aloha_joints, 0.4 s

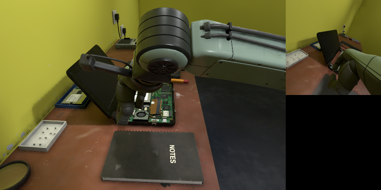R joints -104 3 101 -41 -90 94, 103 493 78, 0 28 -96, 98 17 5, 5, tips 22 39 128, 24 73 131, 8 52 89, -13 48 79. Torso joints 682. Camera -289 379 359, 86 13 -49, 13 -99 -4
[-1.809, 0.057, 1.754, -0.713, -1.575, 1.636, 0.04, 0.022, 0.039, 0.128, 0.024, 0.073, 0.131, 0.008, 0.052, 0.089, -0.013, 0.048, 0.079, 0.682]

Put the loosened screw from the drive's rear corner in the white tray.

[-1.553, 0.091, 1.725, -0.651, -1.571, 1.446, 0.04, 0.022, 0.039, 0.128, 0.023, 0.073, 0.130, 0.007, 0.053, 0.089, -0.013, 0.048, 0.079, 0.682]
